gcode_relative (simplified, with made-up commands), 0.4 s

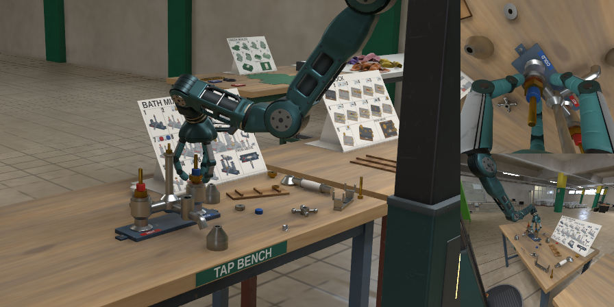R 511 111 979, -1 0 -100, -40 92 1, 48, tips 0 -32 152, 28 16 152, -27 16 152. Base. Camera -799 1283 1465, 69 -68 -24, -70 -71 1

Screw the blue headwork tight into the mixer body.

G91 G1 X25.3 Y-18.6 Z-0.4 A-0.1 B-0.2 C0.0 S47.6
